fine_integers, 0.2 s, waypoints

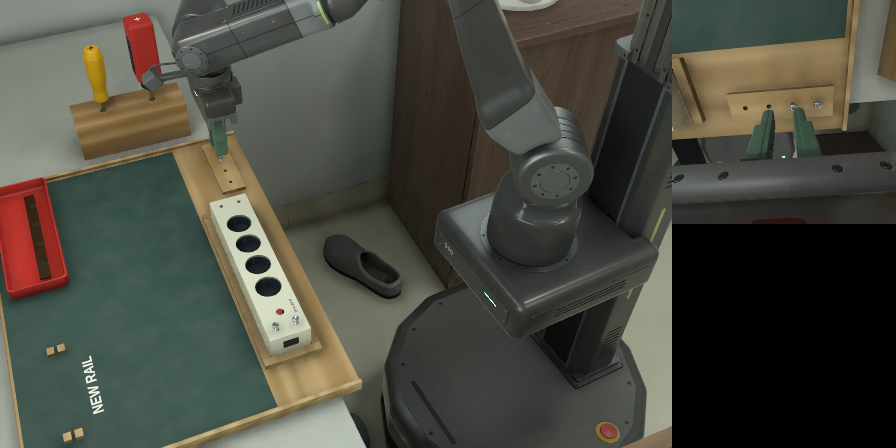R 497 -305 65, 0 1 -100, -8 -100 -1, 19. Camera 789 701 910, -32 -63 -71, -89 45 0
49657,-30513,6456,-31281,1187,65,1902

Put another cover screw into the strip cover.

49523,-31714,4850,-31339,1207,44,1902
